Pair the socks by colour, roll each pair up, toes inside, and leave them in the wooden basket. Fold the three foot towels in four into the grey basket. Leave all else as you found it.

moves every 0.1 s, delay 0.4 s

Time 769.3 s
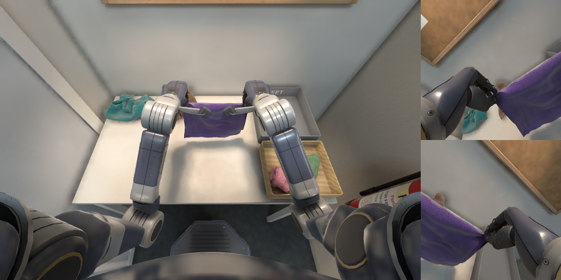C558 R531611358498591542497458591000t515538624i522545624m504550626r487547622l472549609e569626265 L476612358502591542497542409002t515467624i522450626m504451626r487453622l472451609e453629260 E500558

R497501506500498500500 L498502502500498500500
R496501508501497500500 L497502503500497500500
R496502510501497500500 L497502504500497500500
R496503510500497500500 L496502504500497500500
R495502510500497500500 L496502504500497500500
R495502511500497500500 L496502504500497500500
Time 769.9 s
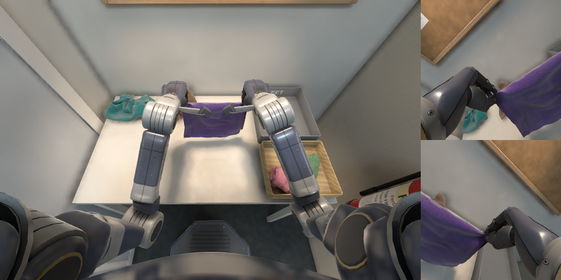C558 R531611359498591542496458591000t515538624i522545624m504550626r487547622l472549609e569626266 L475612358501591542498542409002t515467624i522450626m504451626r487453622l472451609e453629259 E500558

R495502511500497500500 L496502503500497500500
R495502510500496500500 L496502503500497500500
R495502510501496500500 L496502504501497500500
R496502510501497500500 L496502504501498500500t502480494
R495503510500497500500 L496503504500498500500
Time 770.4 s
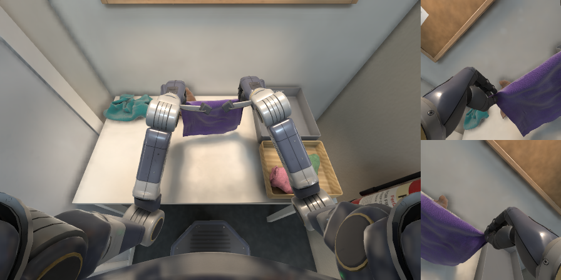C558 R528613366495591542490458590000t515538624i522545624m504550626r487547622l472549609e571624270 L473614361498591542504542409002t515467624i522450626m504451626r487453622l472451609e453629260 E500558

R495502511500497500500 L496503504500497500500
R495502511500497500500 L496502504500497500500
R496502511500497500500 L497502504500497500500i498512495
R496503510500497500500 L496503503500497500500
R495502510501497500500 L496503503500497500500
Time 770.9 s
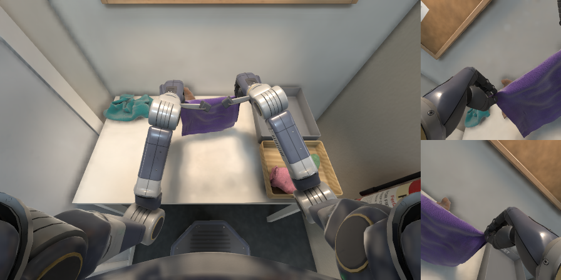C558 R525615372493591542485458589000t515538624i522545624m504550626r487547622l472549609e572622274 L471615364497591542507542410002t515467624i522450626m503451626r487453622l472451609e453629261 E500558

R495502510501497500500e505493509 L496502504500497500500
R495502511500496500500e505492509 L496502504500497500500
R496502511500496500500e502493509 L496502504501497500500
R495502510500497500500e501494509 L497502504501497500500
R495502510500497500500 L497503503500497500500
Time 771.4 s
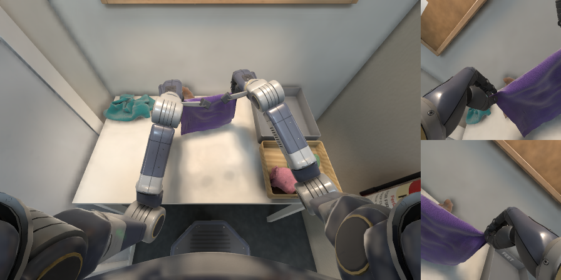C558 R522617379490591541479458588000t515538624i522545624m504550626r487547622l472549609e572619278 L469617367494591541513542410002t515467625i521449626m503451626r487453622l472451609e454629262 E500558

R495503510500497500500 L496502503500497500500
R496502510501497500500 L496502504500497500500
R496502509501497500500 L496502503500497500500
R497501507 L497501502
R498500505500499500500 L498501501500499500500
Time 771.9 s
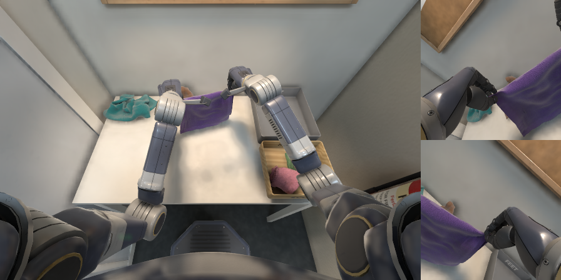C558 R520618385488591540473458587000t515539624i522546624m504550626r487547622l472549609e574615284 L467619369492591541518542411002t515467625i521449626m503451626r487453622l472451609e454628263 E500558

R499500502500499500500
hold
hold
hold
hold
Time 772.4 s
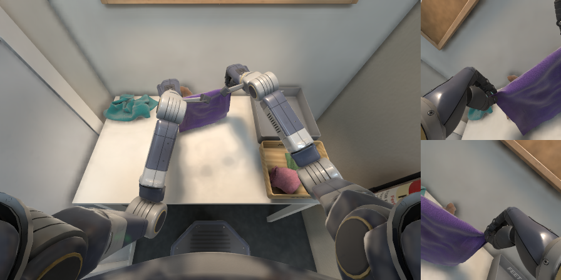C558 R518620390486591540470458585000t515539624i522546624m504550626r487547622l472549609e574613287 L466620371490591541522542412002t515467625i521449626m503451626r487453622l472451609e455628264 E500558

hold
hold
R500502498 L500502499
R500505498 L500505498
R501507497 L500508496
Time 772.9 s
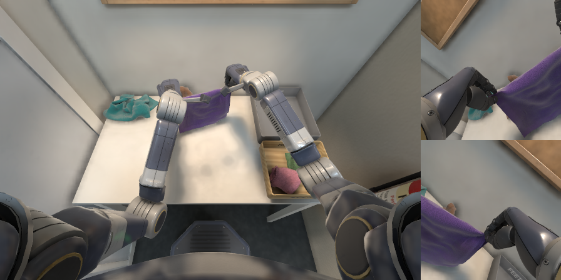C558 R518620391486591540469458585000t515539624i522546624m504550626r487547622l472549609e574613287 L465621371490591541522542412002t515467625i521449626m503451626r487453622l472451609e455628264 E500558

R501509495 L501509495
R502508493 L501508494
R503507492 L502507492
R503506490 L503506490
R504505488 L503505488
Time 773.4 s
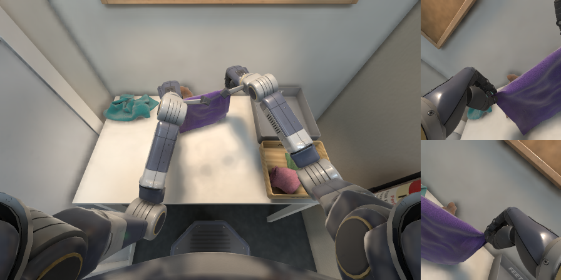C558 R518622390486591540469458585000t515539624i522546624m504550626r487547622l472549609e574614286 L466623371490591541522542412002t515467625i521449626m503451626r487453622l472451609e454628263 E500558

R505504487 L504504486
R504504486 L504504486
R504504486 L504505486
R504505487 L504505487
R504505488 L503505488
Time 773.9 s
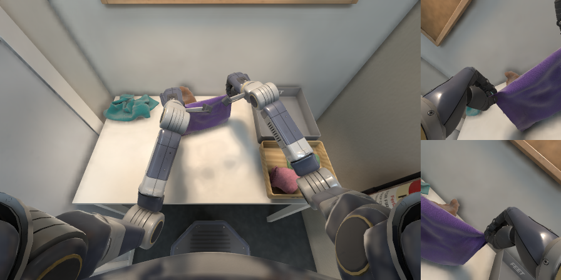C558 R519626386486591540469458585000t515539624i522546624m504550626r487547622l472549609e574618280 L467627367490591541522542412002t515467625i521449626m503451626r487453622l472451609e453630258 E500558

R504505488 L504505488
R504505488 L504505487
R504506488 L503505488
R504506488e501505488 L503506488
R503506488 L504506488
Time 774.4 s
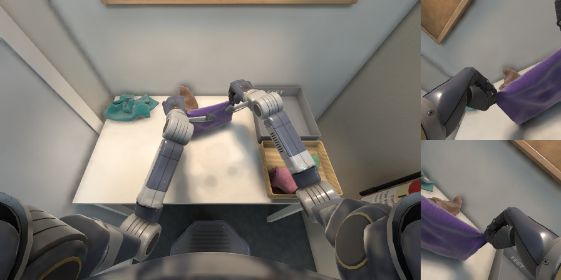C558 R522629379486591540469458585000t515539624i522546624m504550626r487547622l472549609e574622273 L470630360490591541522542412002t515467625i521449626m503451626r487453622l472451609e451631252 E500558

R504505489 L504506488
R504506488 L503506489
R503506488 L503506489
R503506489 L503506488
R504507489 L503507488
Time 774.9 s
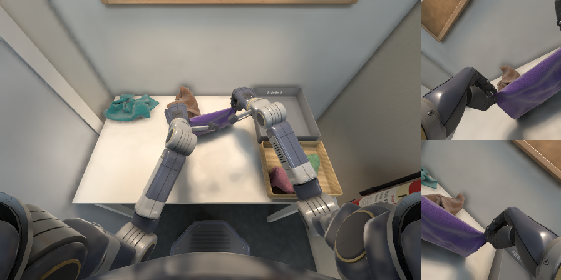C558 R524632373486591540469458585000t515539624i522546624m504550626r487547622l472549609e573625265 L472633354490591541522542412002t515467625i521449626m503451626r487453622l472451609e449632247 E500558

R503507489 L503507489
R503507489499500500500 L503507489
R504507489 L503507489
R504507489 L504507489499500500500
R504507489 L503507489
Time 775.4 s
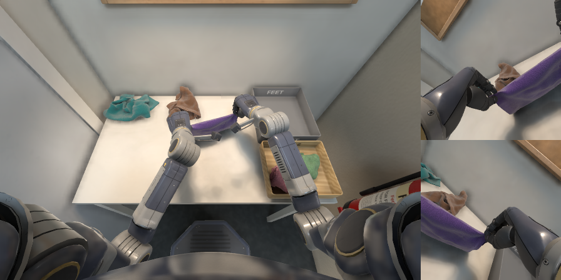C558 R526636367486591540469458585000t515539624i522546624m504550626r487547622l472549609e570628257 L474637348490591541522542412002t515467625i521449626m503451626r487453622l472451609e446632242 E500558

R503507489 L503507489
R503507490 L503508489
R503508490 L503508489
R503508489499500499500 L503508490
R503507490 L503507491
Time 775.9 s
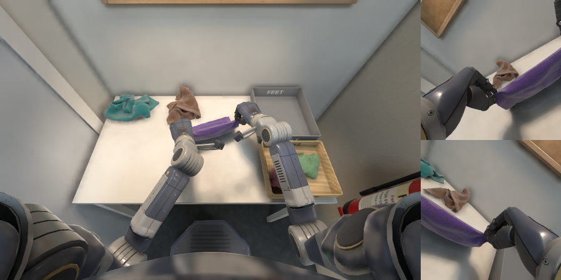C558 R528641362486591539469458586000t515539624i522546624m504550626r487547622l472549609e565630249 L476641343490591540522541412002t515467625i521449626m503451626r487453622l472451609e444631237 E500558

R503507491 L503507491
R502506493 L502506492499500500500
R502504495 L501504494
hold
hold
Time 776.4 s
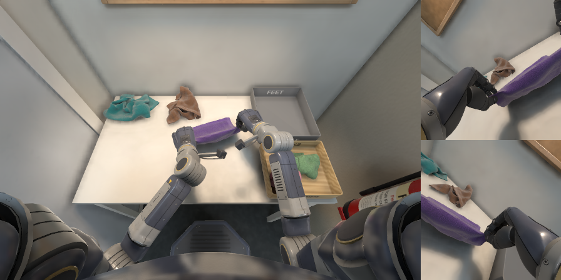C558 R530645357486591538469459586000t515539624i522546624m504550626r487547622l472549609e557631242 L478645338490591540522541412002t515467625i521449626m503451626r487453622l472451609e441631234 E500558

L500500499
hold
hold
R501501497 L500501497
R502502495 L501502495
R502504493 L502504493
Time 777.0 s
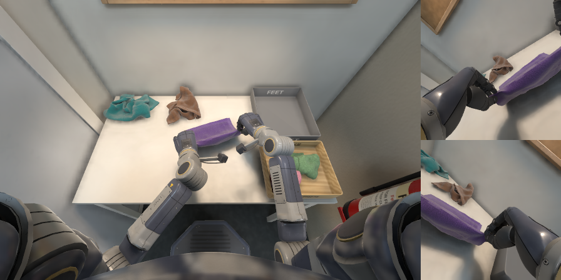C558 R531647355486591538469459586000t515539624i522546624m504550626r487547622l472549609e554632239 L479648335490592539522540411002t515467625i521449626m503451626r487453622l472451609e440631233 E500558

R502505491 L502506492
R503507490499500500500 L502507491499500500500
R503508490 L503507490
R503508490 L503508490
R504508490e482497492 L503508490
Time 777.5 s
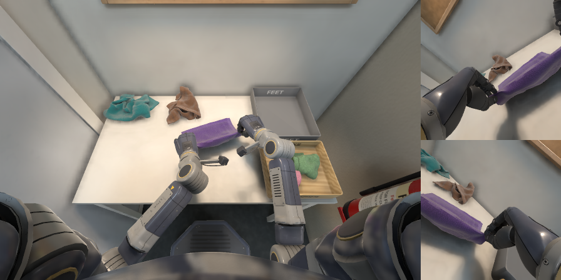C558 R531649353486591538469459586000t515539624i522546624m504550626r487547622l472549609e551631237 L479649333490592539522540411002t515467625i521449626m503451626r487453622l472451609e439631232 E500558

R504508490499500499500e483496493 L503507490499500499500
R503507490 L503507490
R503507490 L503508490
R503508490 L503508490
R503508491499500500500 L503508491
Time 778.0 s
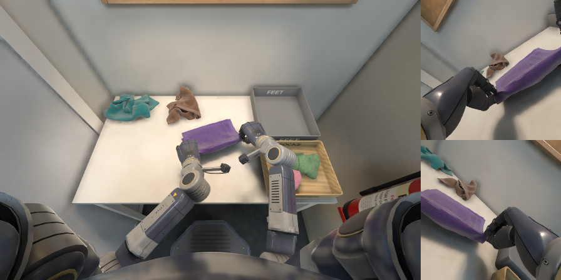C558 R533653348486592537469460586000t515539624i522546624m504550626r487547622l472549609e542630232 L481654329490592538522539411002t515467625i521449626m503451626r487453622l472451609e437630229 E500558

R503508491 L503508490499500500500
R503509491 L503508490
R503509490 L503508491
R504508490499500499500 L503508491
R504508491 L503508490
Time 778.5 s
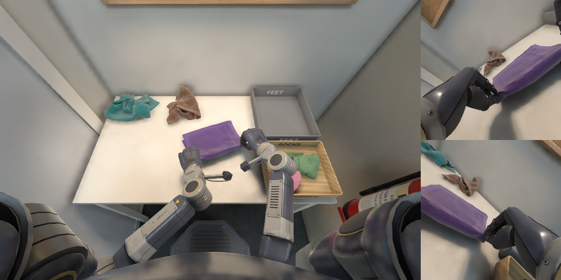C558 R535658343487592536469462587000t515539624i522546624m504550626r487547622l472549609e535628229 L483659324491592537522538410002t515467625i521449626m503451626r487453622l472451609e435629228 E500558

R503508491 L503509490
R503509491 L503509491
R503509491 L503509491
R503508491 L503508491
R503508492 L503508491
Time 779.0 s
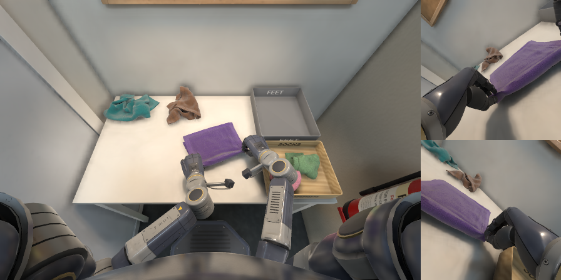C558 R537663338488593535469463587000t515539624i522546624m504550626r487547622l472549609e531627226 L485663319491593537522538410002t515467625i521449626m503451626r487453622l472451609e434629226 E500558

R503508492 L502508492
R502506494 L502506494
R501504495 L501504496
L501502497
hold
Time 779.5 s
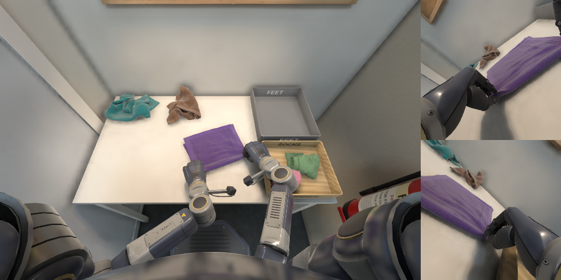C558 R538668334487593535468463587000t515539624i522546624m504550626r487547622l472549609e528625223 L487668315491593537522538410002t515467625i521449626m503451626r487453622l472451609e432628226 E500558

hold
hold
Rt502512495i499496499m501496498r500502500l500502500 L500499500499500500500t502483494i499509496m501505497r500498500l500498500
Rt501502498i500505501m500505499r500510501l499507501 Lt501493498i500498500m500495499r500492500l499492501
R501499499499500500500t500490500i500519502m500514500r500515500l499517501 L499499499499499499500t501505499i500486500m500484499r499483501l499481501
Rt499485501i500519501m500519500r500516500l500519500 L500499498t500510500i500483500m500480501r500479501l500480500
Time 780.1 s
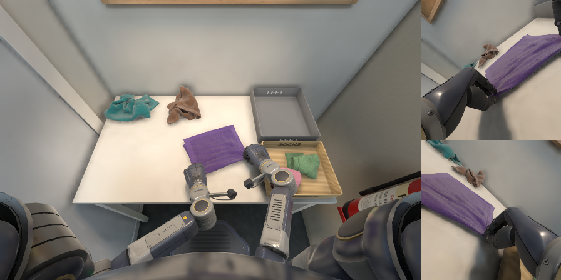C558 R539670332487593535469463587000t515539624i522546624m504550626r487547622l472549609e527624222 L487670313491593537522538410002t515467625i521449626m503451626r487453622l472451609e432628226 E500558

R500499499499500500500i499520500m500514500r501510499l501512499 L500498498499500500500t500512500i499484499m501486499r500487500l501487499
R500499498498500499500t500493501i499510499r500508500l501507499 L501498499498501500500t500506500i500492499m501494499r501494499l501494499
Rm500501500r500505500 Li500498500r500498499
hold
R499499499l500501500 Lm500501500
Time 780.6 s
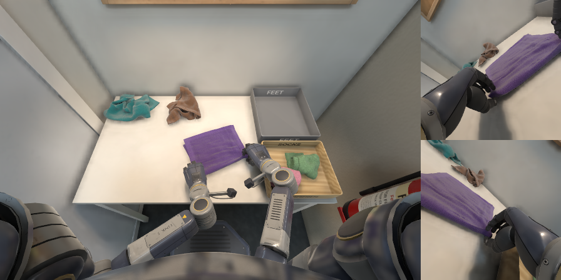C558 R539669332488593534469464588021t515528624i522563626m504567625r487564622l472567610e527624223 L487670313492593535523536410024t515473624i521435626m504433626r487433622l472432610e432628226 E500558

hold
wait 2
R502497496498500499500 L501497494497500499500
R504494492496500499500e495499502 L502494490495500499500
R504490492494501498500 L501490491494502499500
R504488493493502498500 L500487493494504499500
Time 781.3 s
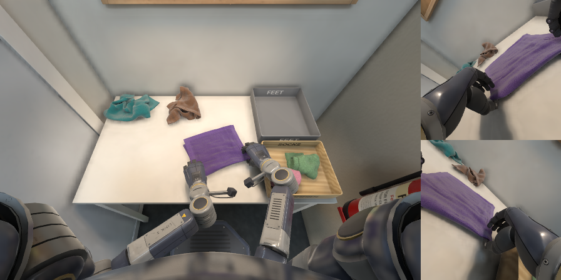C558 R539669332488594532468466588031t515524625i521570625m504570625r487570622l472572609e527624223 L487670313492594533523534409031t515476624i521430626m504431625r487430621l472428609e432628226 E500558

R502485496495504499500 L499484496495507499500
R501482499496507499500 L497483500496510500500
R499480500496507499500 L495482503496511500500
R498479501497507499500 L494481505496511500500
R497478502497507499500e496499504 L492481509497512500500
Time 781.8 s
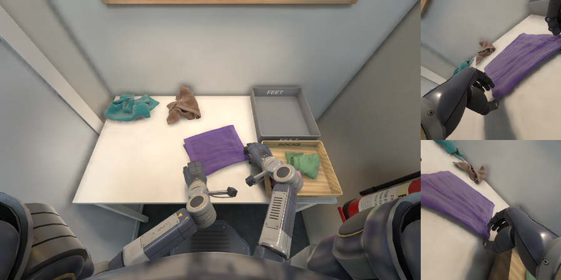C558 R541665329491597525469474591031t515524625i521570625m504570625r487570622l472572609e525624223 L488666309494597525520526406030t515476624i521430626m504431625r487430621l472428609e432628225 E500558

R497477502497508500500e498501507 L490480512497512500500
R496477503497507500500e503504508 L489480515497511499500
R496477504497506499500e507505510 L489481518498510499500
R496481503498505499500e509505510 L491484517498508500500
R497486502499504500500e509505508 L493488513499506501500
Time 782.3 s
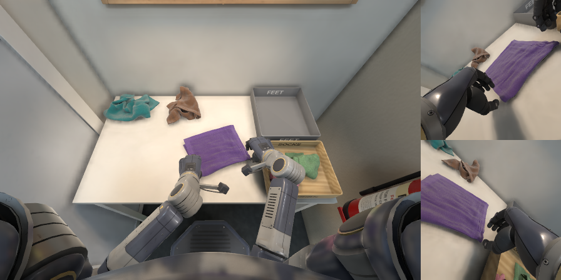C558 R540655329496598519481481596031t515524625i521570625m504570625r487570622l472572609e524624224 L485656312499598518500518402030t515476624i521430626m504431625r487430621l472428609e431627221 E500558

R498492501499502500500e506503505 L496493507
L498497501500501500500
hold
hold
R500500499
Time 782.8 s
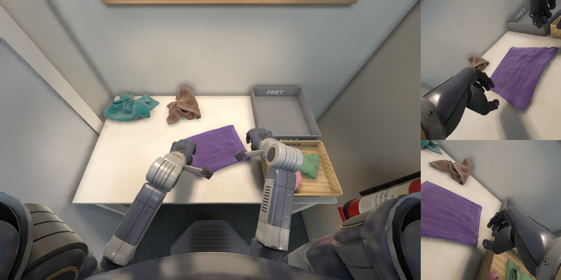C558 R538644331499599514491486599031t515524625i521570625m504570625r487570622l472572609e527626229 L480647320502599514484514402030t515476624i521430626m504431625r487430621l472428609e437629225 E500558

hold
R499500499 L500500499
R497499499 L497500499 B501498499
R494499499500499500500 L494500498500499500500 B501496497
R492500499 L492499497 B501494495
R490500499500499500500 L490499496500499500500 B501493494
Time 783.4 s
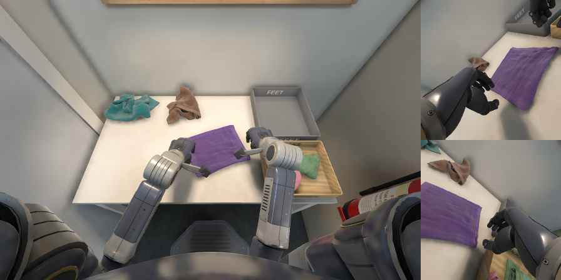C558 R538644331499599514492486599031t515524625i521570625m504570625r487570622l472572609e528626229 L479646321503599513483514402030t515476624i521430626m504431625r487430621l472428609e437629225 E500558

R486499498 L487500495500498500500 B502491493
R483499498501498500500 L484500495 B503489492
R481500499 L482500495500498500500 B503488490
R480500499500498501500e493497497 L481499495 B503487490
R479499498500497500500 L480499493500498500500e493495487 B503486489
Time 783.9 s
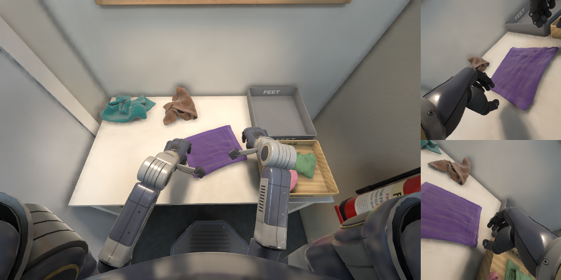C558 R534644331499599513490486599031t515524625i521570625m504570625r487570622l472572609e527626228 L475647320503599513484514402030t515476624i521430626m504431625r487430621l472428609e436628223 E500558

R477499497500497500500 L478499493500497500500 B503485488
R476500497 L478500493 B503485488
R477500497500498500500 L477500492500498501500 B503485488
R476499497500497500500 L477500492500497501500 B503485488
R477499497500497500500 L478499492500497500500 B503485488
